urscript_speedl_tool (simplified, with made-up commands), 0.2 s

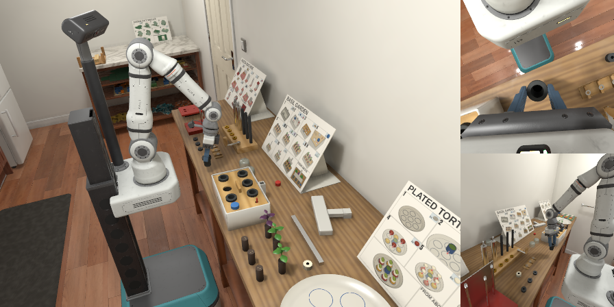R -188 822 1372, -25 97 1, 2 0 100, 43. Base. Camera 920, -5 51 86, 100 10 0

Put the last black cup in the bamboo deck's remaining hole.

speedl(in_tool([-0.046, -0.179, -0.137, -0.06, -0.02, 0.20]), a=5)
rq_move(180)
set_base([0.000, 0.000, 0.00])
